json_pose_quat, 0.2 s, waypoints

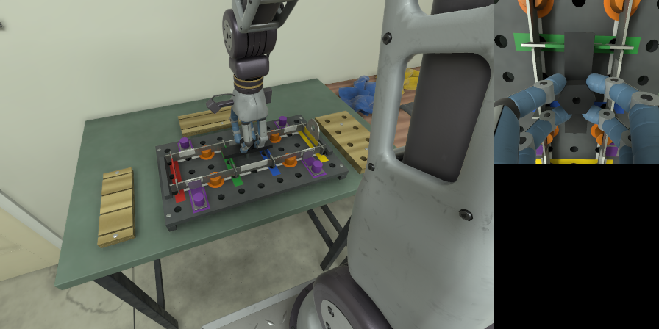R 715 8 68, 1 0 -100, 100 4 1, 20, tips 19 -18 146, 18 18 146, -18 13 145, -18 -13 145. Camera 300 162 461, 64 -23 -73, -34 -94 0
{"arm": {"position": [0.715, 0.008, 0.068], "rotation": [0.002, 0.691, 0.723, 0.003], "gripper": 0.020, "thumb": [0.019, -0.018, 0.146], "index": [0.018, 0.018, 0.146], "middle": [-0.018, 0.013, 0.145], "ring": [-0.018, -0.013, 0.145]}}

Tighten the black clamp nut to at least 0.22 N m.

{"arm": {"position": [0.716, 0.010, 0.069], "rotation": [0.001, 0.853, 0.522, 0.004], "gripper": 0.005, "thumb": [0.018, 0.001, 0.138], "index": [0.018, -0.008, 0.134], "middle": [-0.018, -0.008, 0.136], "ring": [-0.018, 0.007, 0.136]}}
